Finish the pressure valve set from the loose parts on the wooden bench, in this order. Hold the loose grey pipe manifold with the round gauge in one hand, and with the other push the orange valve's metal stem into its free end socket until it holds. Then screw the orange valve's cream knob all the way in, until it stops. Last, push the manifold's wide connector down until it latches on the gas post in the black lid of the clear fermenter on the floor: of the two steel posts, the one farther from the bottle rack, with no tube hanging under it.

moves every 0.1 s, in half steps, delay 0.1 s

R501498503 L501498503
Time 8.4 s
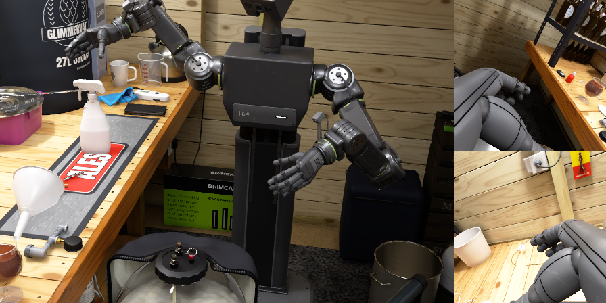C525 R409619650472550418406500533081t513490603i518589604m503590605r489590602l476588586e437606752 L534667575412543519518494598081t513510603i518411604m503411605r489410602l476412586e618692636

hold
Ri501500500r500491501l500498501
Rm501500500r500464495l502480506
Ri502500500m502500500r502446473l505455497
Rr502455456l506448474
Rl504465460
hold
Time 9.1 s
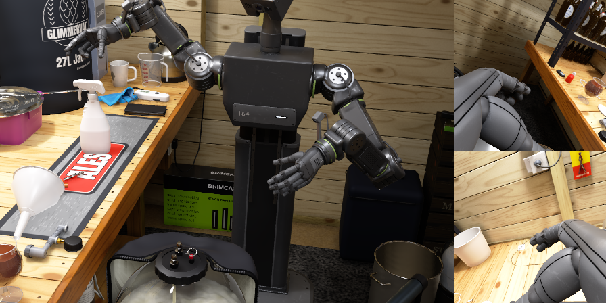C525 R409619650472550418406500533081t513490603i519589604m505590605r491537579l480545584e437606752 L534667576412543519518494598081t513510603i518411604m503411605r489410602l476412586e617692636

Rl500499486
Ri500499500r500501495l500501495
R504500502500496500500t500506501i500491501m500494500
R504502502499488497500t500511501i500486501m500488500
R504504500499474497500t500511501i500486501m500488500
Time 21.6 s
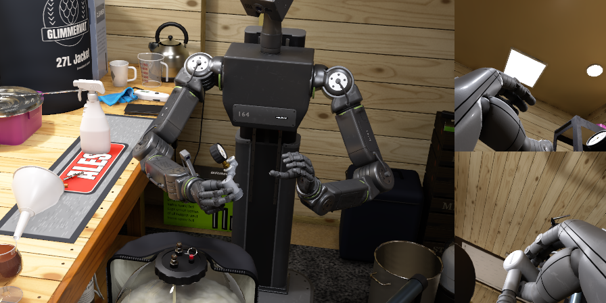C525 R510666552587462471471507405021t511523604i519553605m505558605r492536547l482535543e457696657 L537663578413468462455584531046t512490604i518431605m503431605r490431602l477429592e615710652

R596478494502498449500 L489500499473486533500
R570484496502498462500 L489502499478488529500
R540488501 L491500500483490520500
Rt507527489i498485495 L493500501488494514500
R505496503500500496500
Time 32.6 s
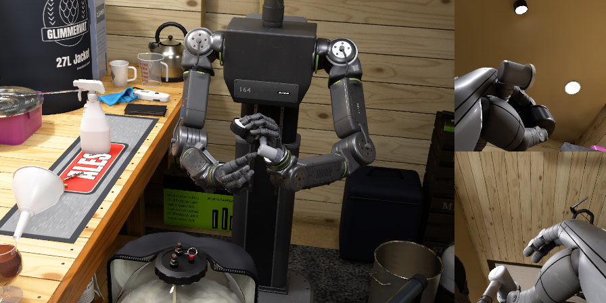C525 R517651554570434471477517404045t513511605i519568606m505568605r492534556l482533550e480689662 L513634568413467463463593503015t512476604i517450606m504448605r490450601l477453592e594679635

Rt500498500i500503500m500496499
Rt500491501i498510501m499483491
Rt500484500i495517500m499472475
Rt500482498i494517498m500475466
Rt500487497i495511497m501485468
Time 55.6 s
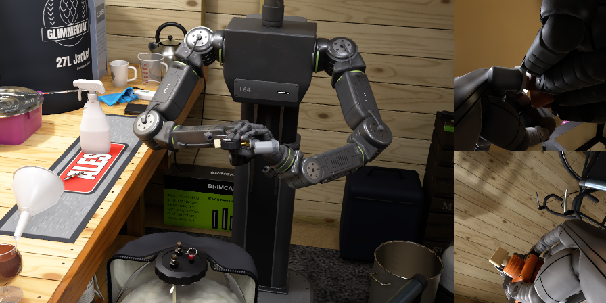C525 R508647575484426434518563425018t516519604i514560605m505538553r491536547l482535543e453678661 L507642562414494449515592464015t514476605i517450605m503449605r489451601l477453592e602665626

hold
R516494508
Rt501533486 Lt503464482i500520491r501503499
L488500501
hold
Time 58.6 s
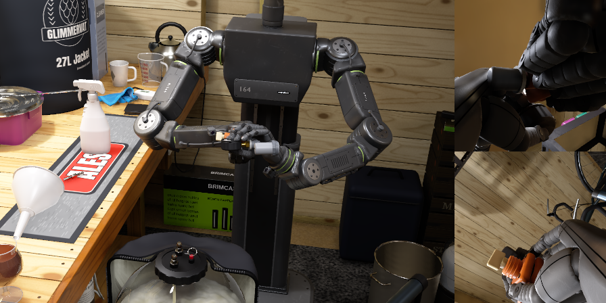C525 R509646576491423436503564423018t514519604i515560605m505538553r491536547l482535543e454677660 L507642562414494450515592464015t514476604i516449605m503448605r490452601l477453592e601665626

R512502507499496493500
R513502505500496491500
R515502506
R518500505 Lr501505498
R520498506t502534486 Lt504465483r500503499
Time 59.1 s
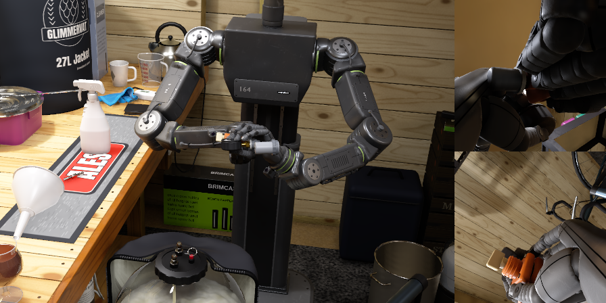C525 R509646575488424436507563423018t514518604i515560606m505538553r491536547l482535543e455678660 L508642562414494450515592464015t514476604i516450605m503448605r490452601l477453592e602665626

R518498505499498497500
R517498507
hold
hold
hold
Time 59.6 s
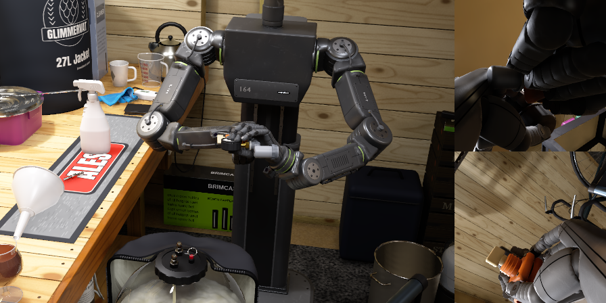C525 R511647576487424436507563423018t518518604i515560605m505538553r491536547l482535543e456679660 L507642562414494450515592464014t516476604i516449606m503449604r489453601l477453592e601665626

hold
hold
hold
Lt500465483
R511496506499498502500
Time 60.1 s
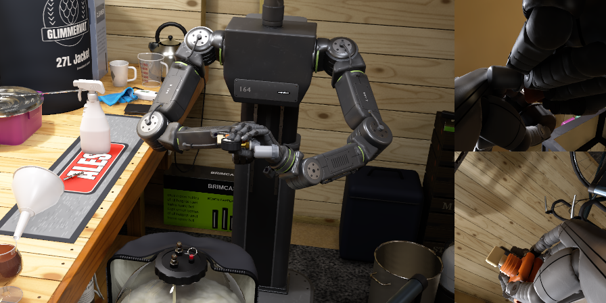C525 R511647576487424436507563423018t518518604i515560605m505538553r491536547l482535543e456679660 L508642562414494450515592464014t516476604i516449606m503449604r489453601l477453592e602665626

R513496505e502494492
R515496506
hold
R515498506
R515498506
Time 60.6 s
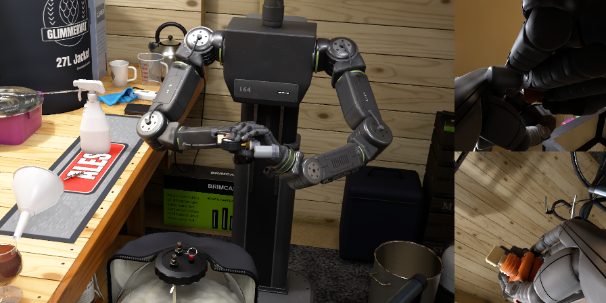C525 R511646576488424436506563423018t519518604i515560605m505538553r491536547l482535543e456678659 L508642562414494450515592464014t516476604i516449606m503449604r489453601l477453592e602665626

hold
hold
hold
R509496505
R506496506
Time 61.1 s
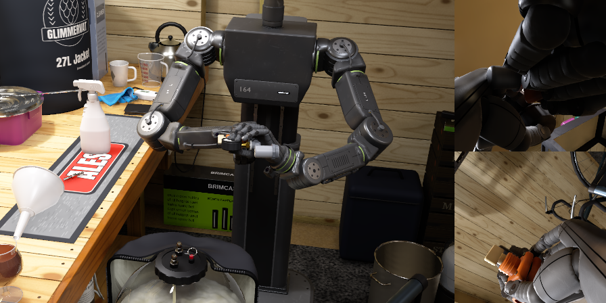C525 R511647576488424436506563423018t520518604i515560605m505538553r491536547l482535543e456678659 L508642562414494450515592464014t516476604i516449606m503449604r489453601l477453592e602665626

R502496505
R497498505
R493498505
R491498504
R488496505
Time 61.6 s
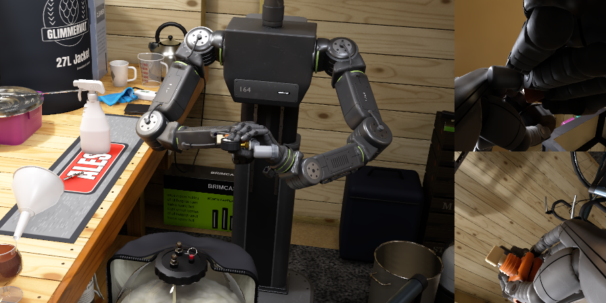C525 R510647576488424436507563423018t518518604i514560605m505538553r491536547l482535543e455678660 L507642562414494449515592464014t516476604i516449606m503449604r489453601l477453592e601665626

R486496504500498500500
R489498503t500534486
R489498503
hold
hold
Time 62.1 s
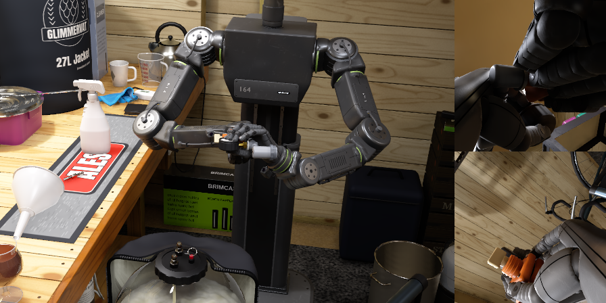C525 R508646576489424436507563423018t516518604i513560605m505538553r491536547l482535543e453678661 L506642562415493448515592464014t516476604i516449606m503449604r489453601l477453592e600666626

hold
hold
R498498504
R496498503
R495498502
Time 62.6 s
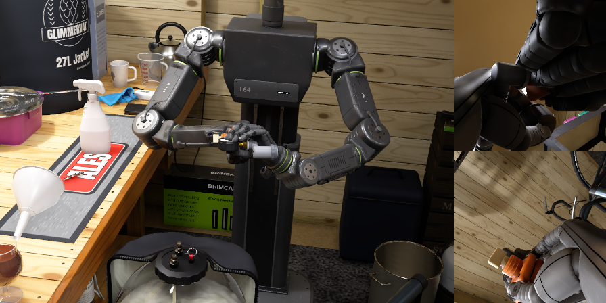C525 R507646576489424436508563423018t516518604i513560605m505538553r491536547l482535543e453678661 L506642562415493448515592464014t516476604i516449606m503449604r489453601l477453592e600666626

R494498503
Rt502534486
hold
hold
hold
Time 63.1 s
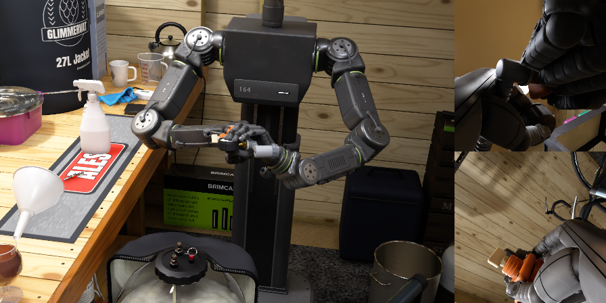C525 R506646576489424436508563423018t518518604i512560605m505538553r491536547l482535543e452678661 L506642562415493448515592464014t516475604i516449606m503449604r489453601l477453592e600666626

Rt500526491i504473490
Rt500509498i501490498
Rt500499500i501500500
Rt500499500i501501500
Rt500498500i501502500
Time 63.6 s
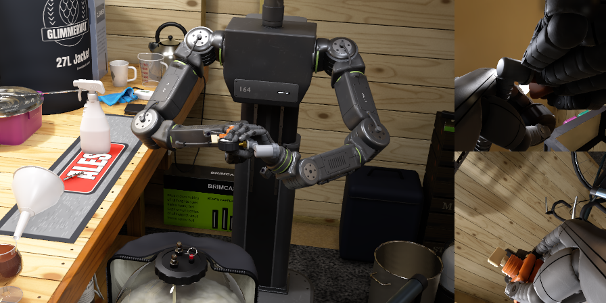C525 R506646576489424436508563423020t518517604i512561605m505538553r491536547l482535543e452678661 L506642562415493448515592464014t516475604i516449606m503449605r489453601l477453592e600666626

Ri500502500
Rt499494500i500505500m500500501r500499501l500500501
Rt497490500i500510500m500499505r500499504l500499503
Rt496490500i500510500m500500505r500499503
Rt496494500i500505500m500500505r500498503l501499504
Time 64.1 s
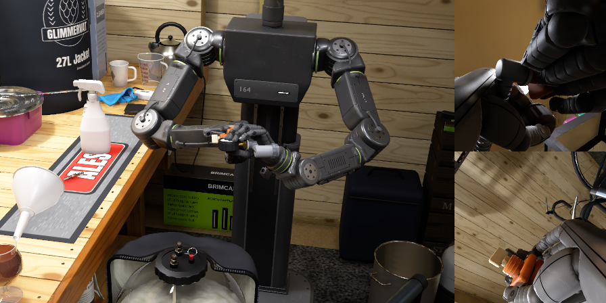C525 R506646576489424436507563423029t517511605i512568605m505537554r491535548l482535544e452678661 L506642562415493448515592464014t516475604i516449606m503449605r489453601l477453592e600666626

Rt497498500m500500505r500499504l500500503
Rt498500500r500499504
hold
R502502505m500500501r500500502l500500501
R502508510m500500501
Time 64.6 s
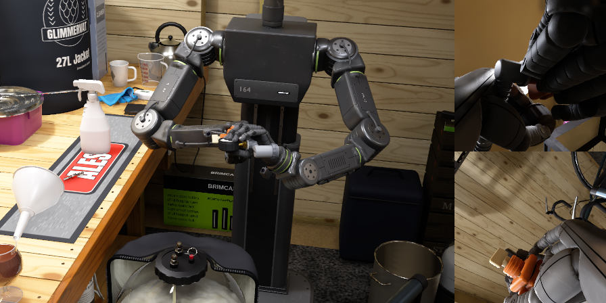C525 R506646576489424436507563423037t513506605i512573605m505537561r491534554l481534548e452678661 L506642562415493448515592464014t516475604i516449606m503449605r489453601l477453592e600666626

R503518520
R504528527
R506536535e494516520
R506540535
R506534531
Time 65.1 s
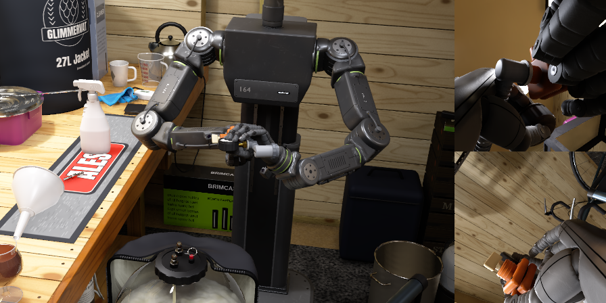C525 R507651579489424436507563423037t513506605i512573605m505537562r491534555l481534549e451680664 L506642562415493448515592463014t516475604i516449606m503449605r489453601l477453592e600666626

R504524522
R503512515
R502506510
hold
hold
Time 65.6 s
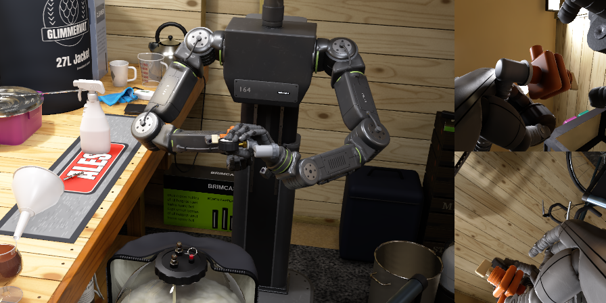C525 R508655583489424436507563423037t513506605i512573605m505537562r491534555l481534549e451682666 L506642562415493448515592464014t516475604i516449606m503449605r489453601l477453592e600666626

hold
hold
Rt499498500i501503500m500500503
Rt499493500i503508500m499504519
Rt500488500i505513500m499519536
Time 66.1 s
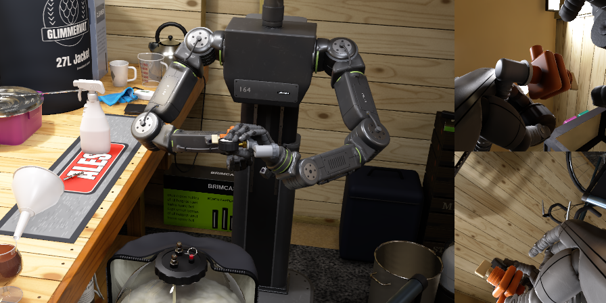C525 R508655583489424436507563423038t513505605i513574605m505537564r491534555l481534549e451682666 L506642562415493448515592464014t516475604i516449606m503449605r489453601l477453592e600666626

Rt500486499i506513499m500546538
Rm501549524
Ri503504499m501534508
Rt500498499m501516500
hold
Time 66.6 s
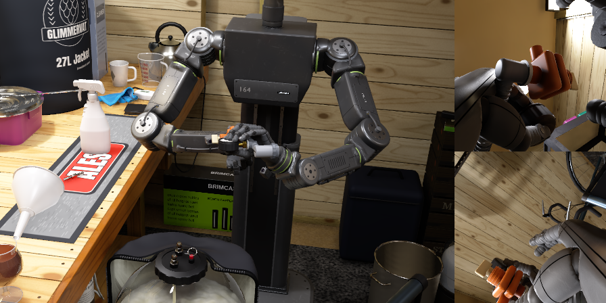C525 R508655583489424436507563423081t513490604i519589604m505586605r491534555l481534549e451682666 L506642562415493448515592464014t516475604i516449606m503449605r489453601l477453592e600666626

Rt500499500m500503500
hold
R501498503499500502500t500509501i500496501m500496500l501499501
R501500507498500508500t500515501i500491501m500490500 L502500505503502499500
R501504512497502519500t500515501i500488501m500488500 L504504509505504498500t500466483i501522490m501508497
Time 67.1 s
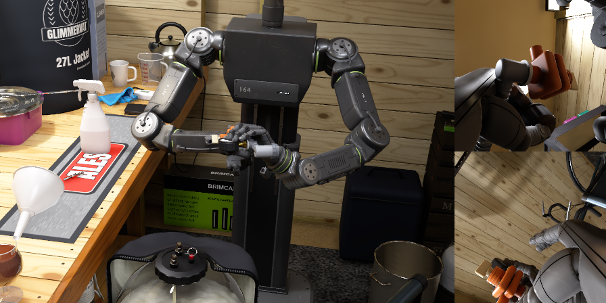C525 R508655583489424436507563423081t513494604i520587605m505588605r491534555l482533549e451682666 L506642562415493448515592464014t516475604i516449606m503449605r489453601l477453592e600666626

R503508520495504536500t500512500i500488500m500488500 L508510515511506497500
R503510529491506552500t500513500i500489500m500488500 L514516521515510497500
R505512537490506567500t500514500i500489500m500488500e462480512 L516522526521512495500
R505514541488506578500t500507500i500488500m500488500e454474514 L519526528523514494500
R506516544487506584500t500505500i500488500m500488500e450470514 L520528531526516493500
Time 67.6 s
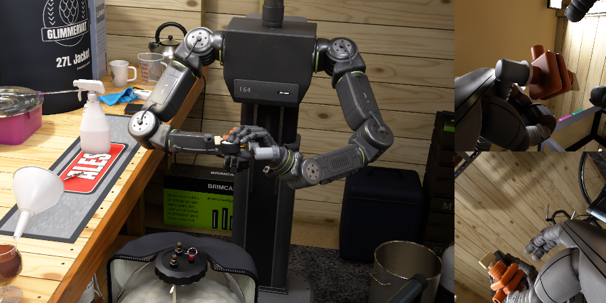C525 R509657587509421440488559420041t513515604i520569606m505569605r491534555l482533550e446680668 L508645564412499452515594471014t516476604i517449606m504449605r489453601l477453592e605667628

R506516544486504586500t500503500i500495500m500495500e448468518 L520528531528516494500
R505516546486504586500i500495500m500495500e448466518 L520528531528516494500
R505516546486502586500t500503500 L520528531528516494500
R506514544487502584500t500505499i500496499m500496499 L520528531526516493500
R507514542488500582500t500499500i500499500m500499500 L520528531526516493500
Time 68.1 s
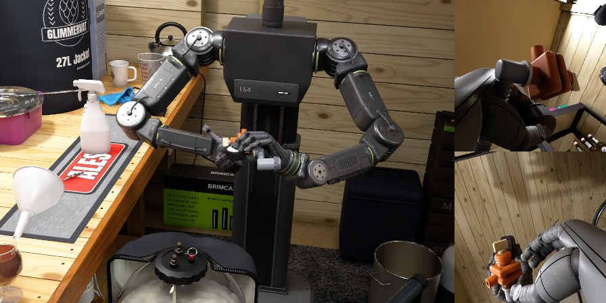C525 R511660595546430445461540417028t513519605i520559606m505559605r491534555l482533550e438675671 L511650569409509461516598485014t516476604i517449606m504449605r489453601l477453592e611667629

R507514542487500584500t500501500 L520528531526518493500
R507514542487498584500e454452519 L521528529528516494500
R508514545486496586500e454448519 L521528529528518494500
R509512543485496585500e458446516 L521528529528516494500
R510512541487496581500 L521528529526516493500
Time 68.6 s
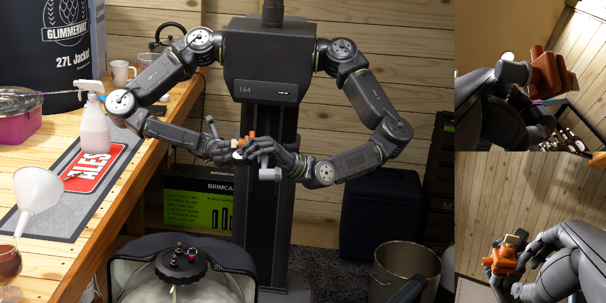C525 R513664602577460449448507415025t513521604i520558606m505558605r491534555l482533550e429667675 L515656575406518473519598501015t516476604i517449606m504449605r489453601l477453592e618665631

R510510537488496570500 L519528528526516493500e527474501
R507508529491496556500 L519528528526516493500e525466495
R507506522493496539500 L519528528526516493500
L521530529526516493500
L520530531526516493500
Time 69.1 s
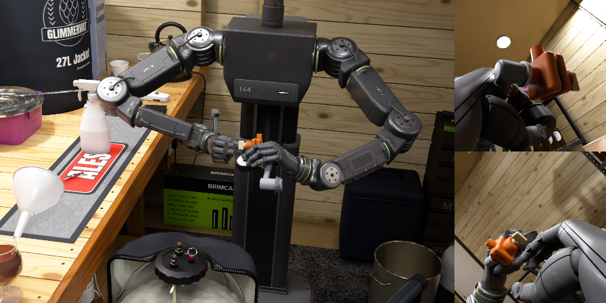C525 R515667609588493453453478415025t513521604i520558606m505558605r491534555l482533550e423659678 L518662580404526487524596515015t516476604i517449606m504449605r489453601l477453592e623661632

L520530531526516493500
L519528528526516493500
L519528528526516493500
L519530528526516493500
L518530530528516494500
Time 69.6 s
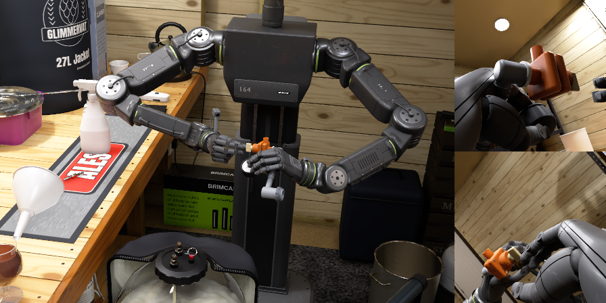C525 R515667609589497454455476414025t513521604i520558606m505558605r491534555l482533550e422659678 L522668586405530501529591529015t516476604i517449606m504449605r489453601l477453592e627658632

L519530528526516493500
L519528528526514493500t501466483m500509495r501503499
L516526525522514493500
L512518520518510496500
L509512514511508497500
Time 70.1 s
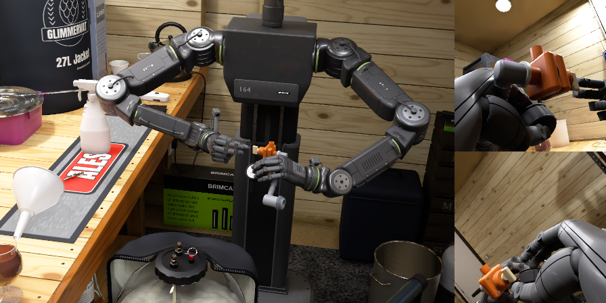C525 R515667609589497454455476414025t513521604i520558606m505558605r491534555l482533550e422659678 L525675592407532517537583541014t516476604i517449606m504449604r490453601l477453592e630655633

Lt501466483m500508497
L502502505503502499500m500505499
hold
hold
L501498503
